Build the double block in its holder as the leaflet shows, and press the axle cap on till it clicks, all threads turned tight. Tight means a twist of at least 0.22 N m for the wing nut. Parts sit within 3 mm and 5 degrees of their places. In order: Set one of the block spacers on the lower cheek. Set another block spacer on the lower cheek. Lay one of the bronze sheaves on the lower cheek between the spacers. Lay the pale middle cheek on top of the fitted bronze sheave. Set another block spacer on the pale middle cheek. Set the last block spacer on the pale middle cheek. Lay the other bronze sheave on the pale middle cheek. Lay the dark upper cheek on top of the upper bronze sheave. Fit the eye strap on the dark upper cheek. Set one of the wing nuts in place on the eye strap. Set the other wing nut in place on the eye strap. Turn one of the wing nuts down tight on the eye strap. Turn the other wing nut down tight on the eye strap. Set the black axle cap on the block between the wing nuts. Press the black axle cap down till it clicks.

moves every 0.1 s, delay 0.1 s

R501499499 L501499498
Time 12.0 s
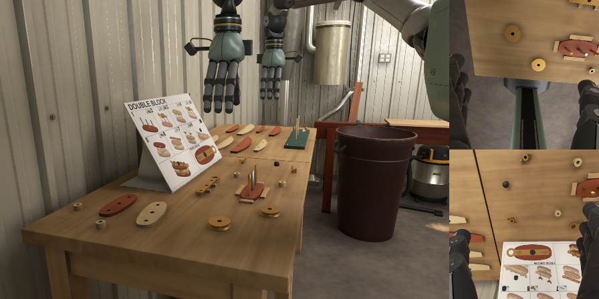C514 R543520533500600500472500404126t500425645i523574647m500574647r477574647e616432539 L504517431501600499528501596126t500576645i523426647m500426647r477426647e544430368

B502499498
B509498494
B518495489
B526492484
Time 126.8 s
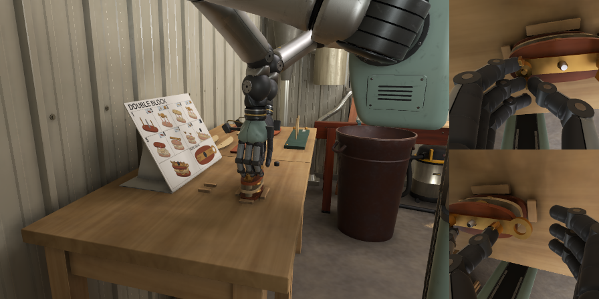C514 R529570497489594468528534590061t500460645i523537647m500538647r477538647e589467562 L521568463498600497551504586000t500512644i523488647m500495645r477504642e487454416

L500499497500509500500
L500499497500509500500
L500499497500509500500e501497500
L500500497500508500500
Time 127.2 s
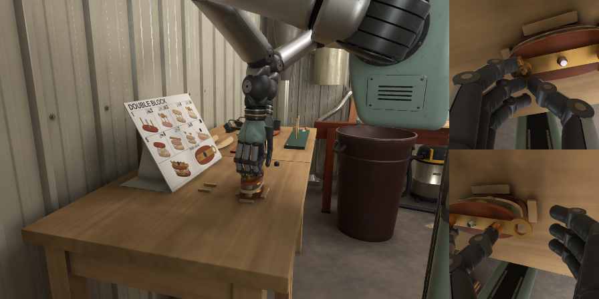C514 R529570496489594468528534590061t500460645i523537647m500538647r477538647e589467562 L521568462497600497562504578000t500512644i523487647m500496645r477504642e487453416

L500500497500508499500
Rt500512500 L500499497500509499500
L500500497500508500500
L500500497500507500500i500517493m500504499
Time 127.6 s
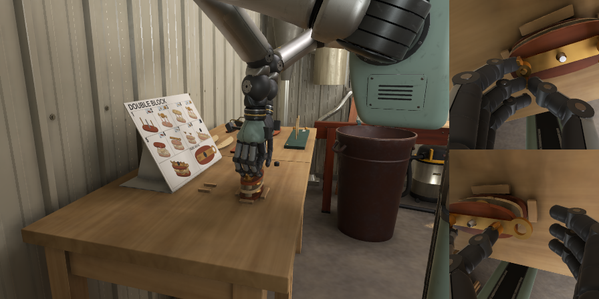C514 R529570496489594468528534590061t500460645i523537647m500538647r477538647e589467562 L521568462497600497571504571000t500513644i523486647m500496645r477504642e488452416

Rt500513499 L500500497500507500500
L500500497501507500500
L500500497501507500500
L500500498500506499500
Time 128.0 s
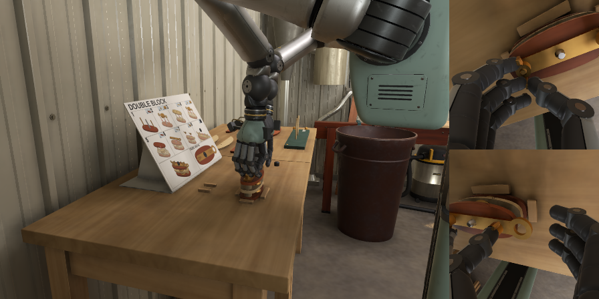C514 R529570496489594468528534590061t500460645i523537647m500538647r477538647e589467562 L520568462497600498576504564000t500513644i523486647m500496645r477504642e487452416

hold
R500500499500500500500 L500500499500499500500i500519492
hold
hold
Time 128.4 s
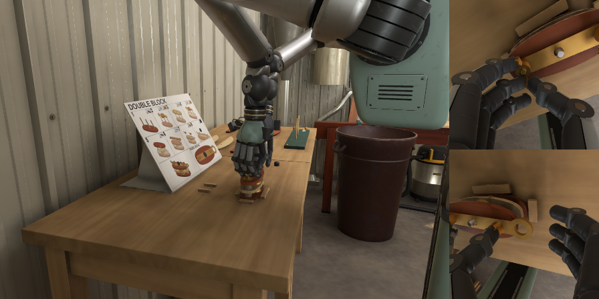C514 R529570496489593466528536589057t500463645i523537647m500538647r477538647e589468562 L520568462497600498577504564000t500512644i523486647m500496645r477504642e488452416

Rt500508499 L501500499501501500500
Rt500507499
Rt500506499 Lt500489495i500511496m500502499
R500503502 L501499499t500499500i500501500m500501500
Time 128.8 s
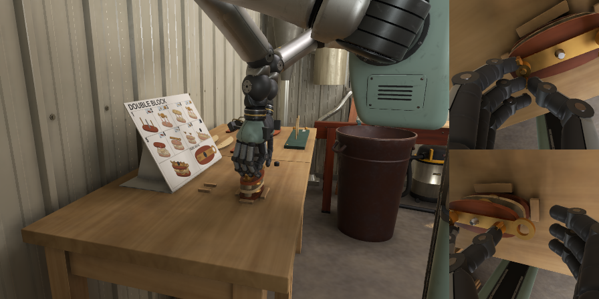C514 R529570496489594466527535589056t500464645i523537647m500538647r477538647e589468562 L520568462496600498577504564000t500512644i523486647m500496645r477504642e487452416

R500504502t500505499 Lt500501500i500499500m500499500r500499500
Rt500504499
L500499499t500500499i500500499m500499499r500498500
Rt500504500 L500499499t500500499i500500499r500498500
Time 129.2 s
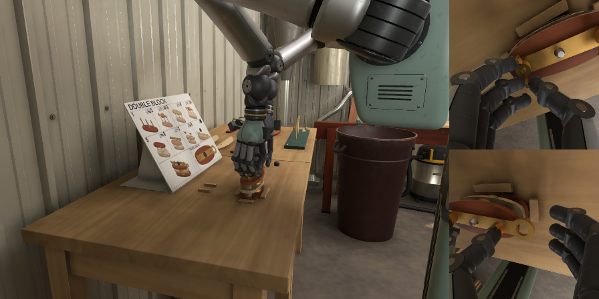C514 R529570496489593466527535589057t500463645i523537647m500538647r477538647e589468562 L520568462497600498577504563003t500514644i523484648m500494645r477503642e487452416

Rt500503500 Lt500504500i500496500m500496500r500495501
Lt500509500i500492499m500487501r500485503
R500498500t500503500 L500495499500499500500t500514500i500491499m500484501r500480503
R500488500t500502500 L499487498501498499500t500514500i500491499m500484501r500479503
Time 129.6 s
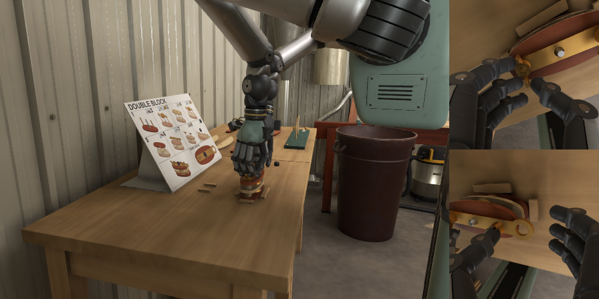C514 R529570496489594466528535589058t500462645i523537647m500538647r477538647e589468562 L520568462497600498577504563016t500520644i523479647m500486645r477493644e487451415

R503479498505506498500 L497485495504492496500t500513500i500490500m500486501r500480502
R511479495511516495500t500500501 L493492490509482492500t500512501i500489501m500487501r500482502
R516484492516525492500t500497500 L490499485513475489500t500512500i500489500m500487500r500484501
R517490490518529489500e462476470 L489504482515473489500t500508500i500493500m500491500
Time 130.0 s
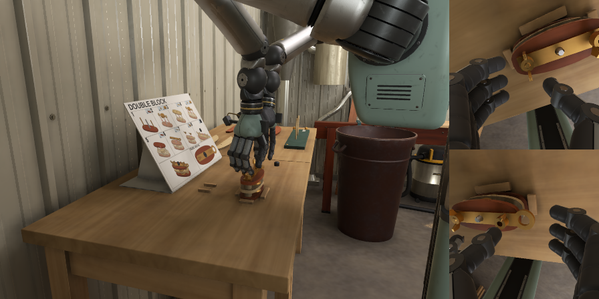C514 R532563496489597479544524587057t500463645i523538647m500538647r477538647e585460558 L518563460505600508563491577048t500535645i523467647m500469647r477470647e481453395

R514495492516526489500e461480468 L490505485513476491500t500504500
R512497496511520491500 L493503490510481494500t500501500i500499500
R509498499507513494500t500499500 L497501496507488497500
R506500501503506497500 L501501500t500499500
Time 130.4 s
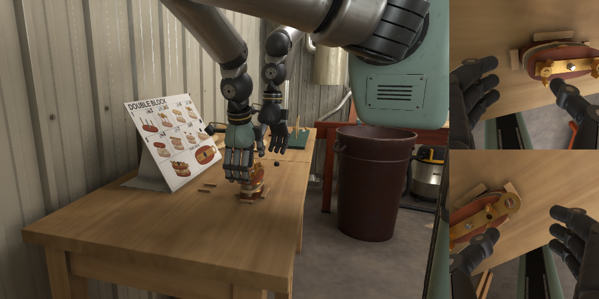C514 R537561494500600501573499568059t500461645i523538647m500538647r477538647e572454547 L514565454511595528534470589060t500540645i523462647m500462646r477462647e479461374

R503500501
L501499501500500500500
hold
R501502498499499500500 L501503499
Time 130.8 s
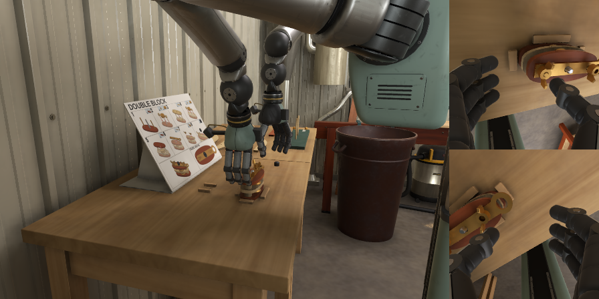C514 R538561494502600503575497566060t500461645i523538647m500538647r477538647e572454547 L515565455511595530532468589060t500540645i523462647m500462646r477462647e479462374

R501509498 L502510500
R501514499499499500500 L502514500e498507507
R501514500 L501515499
R501511501 L501512497
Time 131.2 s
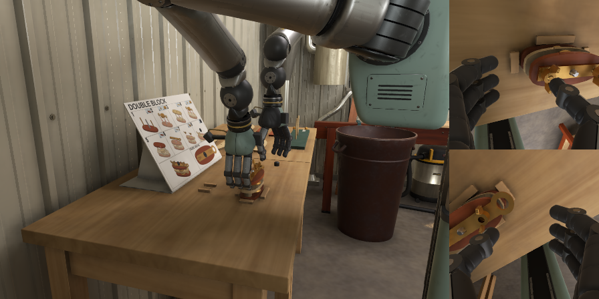C514 R538564493502600502574498567060t500461645i523538647m500538647r477538647e571456547 L515569455511595530532468589060t500540645i523462647m500462646r477462647e478464375

R501505500 L501506497499499500500
hold
hold
Lt500497501
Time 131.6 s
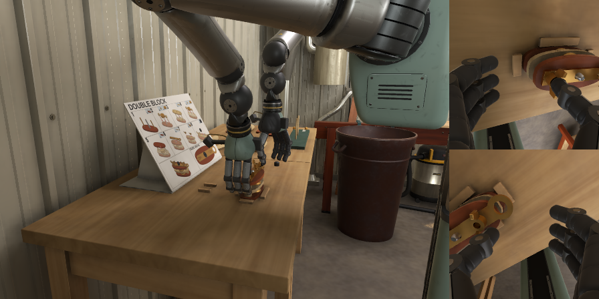C514 R538567493502600502574498567060t500461645i523538647m500538647r477538647e570458547 L514571454511595531531467589062t500542644i523462647m500462646r477462647e478466374

Lt500496501
hold
Lt500495501
R502500501
Lt500495501
L502504499498500501500t500495501
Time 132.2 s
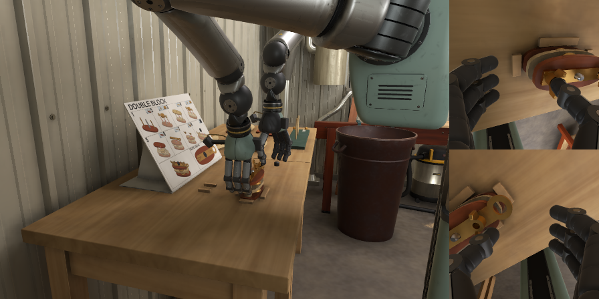C514 R538567494502600502574498567060t500461645i523538647m500538647r477538647e570458548 L515571454511594531531467589061t500541645i523462647m500462646r477462647e478466374

Lt500494501
R500499499 L501505498
R499499493 L501506498
R498499487 L501507497e499507506
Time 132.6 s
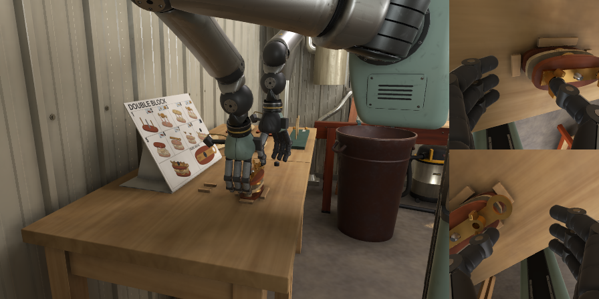C514 R538567493502600502574498567060t500461645i523538647m500538647r477538647e569459547 L515571455510594532531467589060t500540645i523462647m500462646r477462647e478466374

R490500485 Le498508504
R481500487 Lt500494500
R477500498
R479500512t500497500
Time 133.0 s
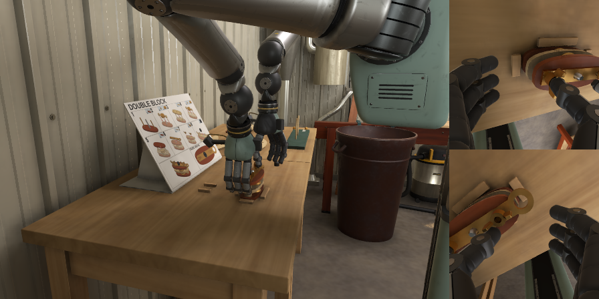C514 R531567488502600502574497567058t500463645i523538647m500538647r477538647e564459542 L514571454510594532531466589061t500541645i523462647m500462646r477462647e478468372

R490499522t500496500
R503499526499501501500 Lt500493500
R515500520 Lt500492500
R524500509
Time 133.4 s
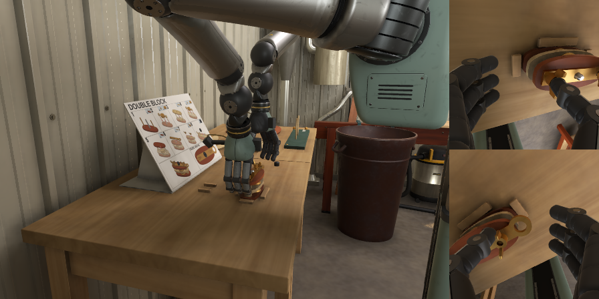C514 R531567497501600500574499567064t500456645i523538647m500538647r477538647e570459548 L514571454511594532531466589061t500541645i523462647m500462646r477462647e478468372

R524500494t500503500e504497501 Lt500492500
R519500482t500505500
R509501472 Lt500492500
R493500473t500501501
